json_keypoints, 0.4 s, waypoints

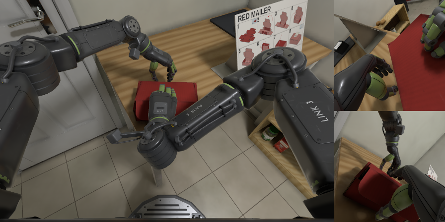R 419 27 896, 51 -2 -86, 86 -4 51, 96, tips 15 -12 123, 21 102 126, 4 106 125, -13 106 122, -28 104 102. L 584 18 870, -7 -1 -100, -12 99 0, 36, tips 15 -22 124, 21 -73 125, 4 -73 125, -13 -73 122, -27 -75 110. Base. Head 0 54. Camera 97 1 1327, 58 0 -81, 0 -100 0
{"right": {"points": [357.7, 29.8, 999.0, 369.6, 29.6, 866.3, 469.0, 25.1, 925.9], "thumb": [15.1, -12.4, 122.9], "index": [20.5, 101.6, 125.5], "middle": [3.8, 106.2, 125.3], "ring": [-12.8, 106.5, 121.8], "little": [-27.7, 104.1, 102.3]}, "left": {"points": [592.9, 18.7, 989.9, 581.1, 45.3, 870.2, 587.6, -9.9, 870.2], "thumb": [15.2, -21.9, 124.2], "index": [21.0, -72.5, 125.3], "middle": [3.7, -72.5, 125.0], "ring": [-12.5, -73.4, 121.5], "little": [-27.3, -74.8, 109.6]}, "base": [0.0, 0.0, 0.000], "head": [0.000, 0.944]}

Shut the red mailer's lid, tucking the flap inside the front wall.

{"right": {"points": [382.1, 27.9, 1000.8, 394.5, 27.7, 868.3, 493.3, 23.4, 927.7], "thumb": [15.0, -11.9, 122.8], "index": [20.5, 102.6, 125.5], "middle": [3.8, 101.8, 125.3], "ring": [-12.8, 103.2, 121.8], "little": [-27.6, 101.8, 103.5]}, "left": {"points": [584.9, 18.1, 990.2, 574.0, 45.4, 870.6, 578.2, -10.4, 870.6], "thumb": [15.3, -21.5, 124.3], "index": [21.0, -72.8, 125.3], "ring": [-12.6, -73.5, 121.5], "little": [-27.2, -74.7, 109.6]}}
